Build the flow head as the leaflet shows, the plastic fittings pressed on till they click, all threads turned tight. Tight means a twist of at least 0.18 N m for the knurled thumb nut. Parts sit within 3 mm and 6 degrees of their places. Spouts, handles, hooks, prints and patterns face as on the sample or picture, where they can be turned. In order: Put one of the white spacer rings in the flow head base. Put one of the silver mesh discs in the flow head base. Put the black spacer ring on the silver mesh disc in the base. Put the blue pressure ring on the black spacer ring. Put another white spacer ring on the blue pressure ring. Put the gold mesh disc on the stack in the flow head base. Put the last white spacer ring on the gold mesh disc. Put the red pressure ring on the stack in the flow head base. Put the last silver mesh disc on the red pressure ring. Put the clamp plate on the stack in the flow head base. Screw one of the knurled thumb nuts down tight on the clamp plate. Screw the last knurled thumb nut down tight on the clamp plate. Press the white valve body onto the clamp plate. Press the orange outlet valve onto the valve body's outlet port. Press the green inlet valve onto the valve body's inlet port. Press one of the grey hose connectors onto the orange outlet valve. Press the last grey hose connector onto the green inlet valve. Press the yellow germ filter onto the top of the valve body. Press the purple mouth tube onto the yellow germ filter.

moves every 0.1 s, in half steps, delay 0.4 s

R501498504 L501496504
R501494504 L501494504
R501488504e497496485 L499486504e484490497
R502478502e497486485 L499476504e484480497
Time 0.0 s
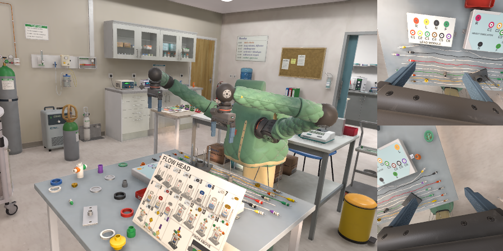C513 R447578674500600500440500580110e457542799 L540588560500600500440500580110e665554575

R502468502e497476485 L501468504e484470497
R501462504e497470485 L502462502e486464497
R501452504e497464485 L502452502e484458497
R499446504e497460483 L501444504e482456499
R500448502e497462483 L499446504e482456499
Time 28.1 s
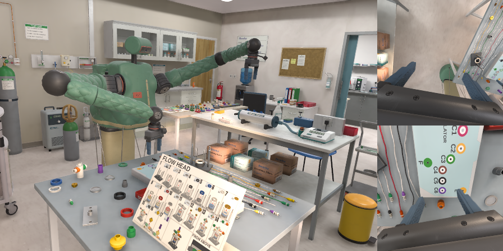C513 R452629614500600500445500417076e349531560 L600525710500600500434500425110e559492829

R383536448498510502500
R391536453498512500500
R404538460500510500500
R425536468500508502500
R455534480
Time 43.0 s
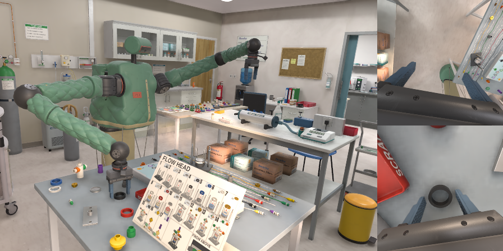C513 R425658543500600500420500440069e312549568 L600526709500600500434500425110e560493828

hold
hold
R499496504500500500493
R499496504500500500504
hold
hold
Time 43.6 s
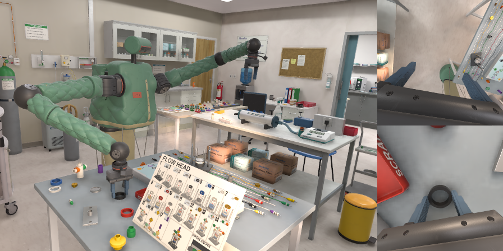C513 R425658543500600500420500440052e312549568 L600525709500600500434500425110e560493828

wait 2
R500480502
R501464504
R513450517500498500500
R530444534500496500500
R554450561500490500500e544486482
R573460580500484500500e567488476
R585466591500482500500e584490473
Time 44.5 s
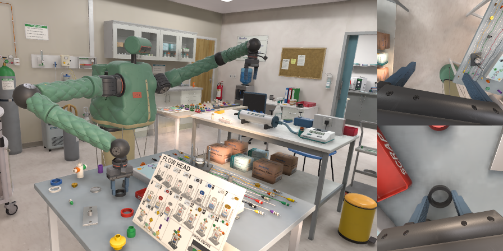C513 R425653543500600500420500440052e311549569 L600525709500600500434500425110e560493828

R586470595500482500500e593490472
R586472595500484500500e600492474
R584470595500486500500e604492476
R582470594500486500500e608490479
R584470595500484498500e613488484
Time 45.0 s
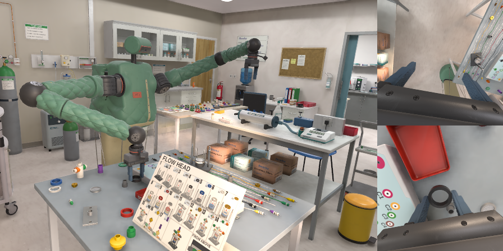C513 R443642561500600500428500431052e321546565 L600526709500600500434500425110e560492828

R583474592502484498500e616492489
R583472592502484500500e621498494
R585466589500486500500e624490498
R583474592500486500500e624492502
R584470595500484498500e626490509
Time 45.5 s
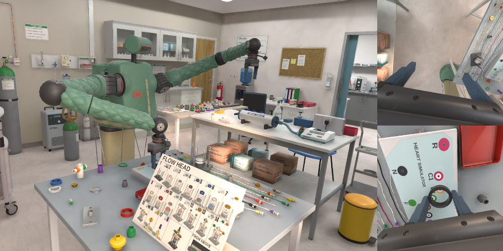C513 R466636587500600499438500421052e346542559 L600526710500600500434500425110e560492828

R585472593500484498500e625492515
R583472590500486498500e622494520
R585472593500484500500e627494527
R581472590500484500500e620496532
R577472587500486500500e615496537
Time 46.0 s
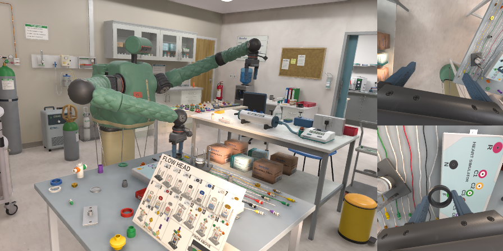C513 R490628611500600500450500413052e377539559 L601526710500600500434500425110e559492829

R571474578500488498500e601498537
R557478565500490498500e587498536
R538484546502492498500
R525488531
R512492514500498500500
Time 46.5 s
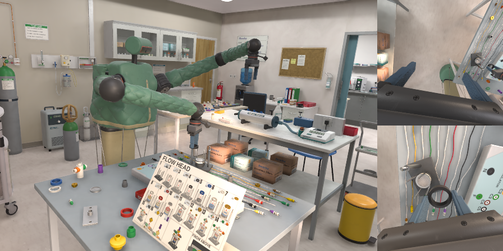C513 R511622633499600499461499408052e408535566 L601526710500600500434500425110e559493828

hold
hold
hold
hold
hold
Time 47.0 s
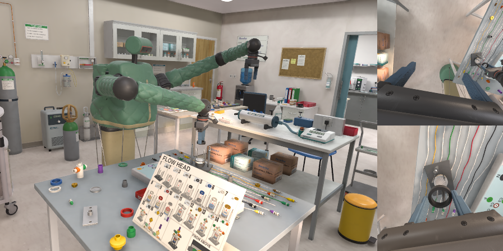C513 R522619645500600500467500406052e422534572 L601526710500600500434500425110e559492828

R496498499
R494498497
hold
hold
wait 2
R498512500
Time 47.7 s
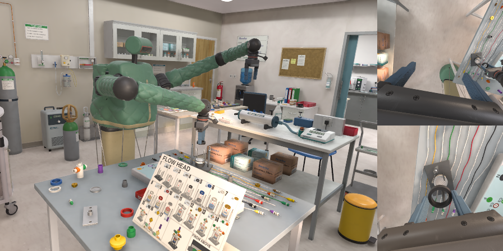C513 R522619645500600500467500406052e422534572 L601526710500600500434500425110e559492828

R498526500
R496534499
R496532499
R496532499
R498534500
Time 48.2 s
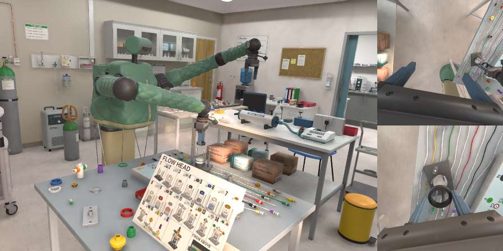C513 R522621644500600500467500406052e422535572 L601526710500600500434500425110e559492828

R496548501
R496558499
R496554497e515530507
R496544499e517528509
R496530499e511526506
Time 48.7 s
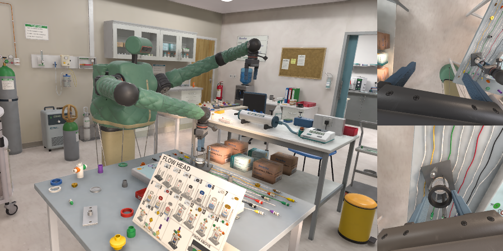C513 R522631644500600500467500406052e423540572 L601526710500600500434500425110e559492828

R496518501e511520506
R496508501e511514506
Re511512506
hold
hold
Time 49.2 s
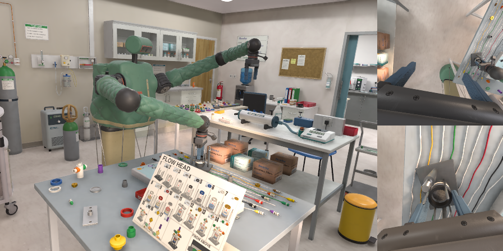C513 R522643644500600500467500406052e425548573 L601526710500600500434500425110e559492829

R498496500500500500516
hold
hold
R496498499
hold
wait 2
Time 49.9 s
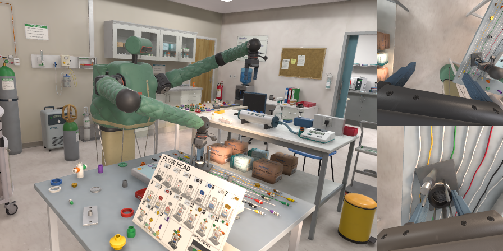C513 R522644644500600500467500406052e425548573 L601526710500600500434500425110e559492828

hold
R498494500
R498480500
R498462502
R498438502
R496416499
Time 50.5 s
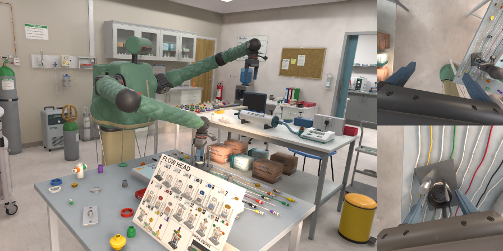C513 R521644644500600500467500406068e425548573 L601526710500600500434500425110e559492828

R489396496500504498500e487446496
R475390491500508500508
R439418477500512500500
R402458460500516500500
R381488450500518500500
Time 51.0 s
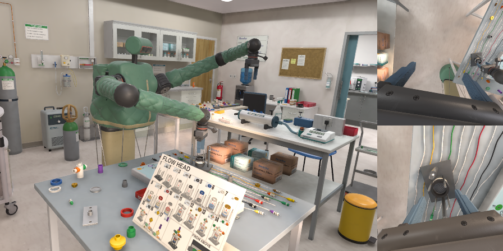C513 R521630644500600500467500406068e423542572 L601526710500600500434500425110e559492828

R377504449502518500500e388508465
R379510451502518502500e384508468
R381510452500516502500e384510477
R379512451500516502500e373514481
R378510453500516500500e366516488
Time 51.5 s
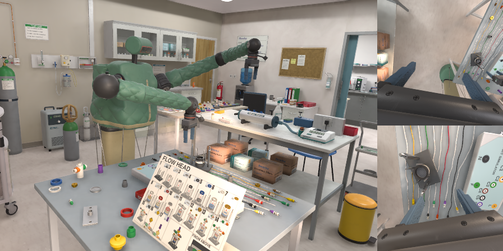C513 R500615635501600500455500411076e402532565 L600525710500600500434500425110e559492828

R377512451500516500500e361518495
R377510451500516502500e363520503
R379510449500516502500e356522510
R377512449500516500500e353522524
R381512452500516500500e353524534
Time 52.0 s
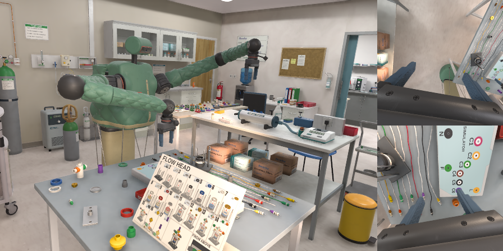C513 R468619623501600500441500419076e366534559 L601526710500600500434500425110e559493829

R381510452500516502500e354528542 Le505500483
R381508452500516502500e356524553
R381510452500516500500
R380512454500516500500
R379510451500516502500
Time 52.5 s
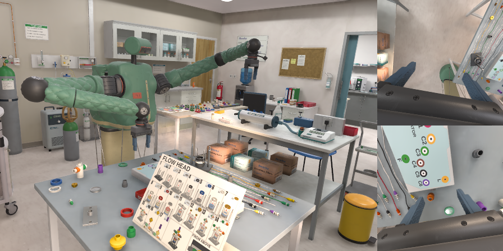C513 R435622609501600500430501429076e323540564 L600526710500600500434500425110e559493828

R381510452500516502500
R383510452498516502500e387530597
R381510450498516500500
R383510452500516500500
R381508452500516502500e421516599
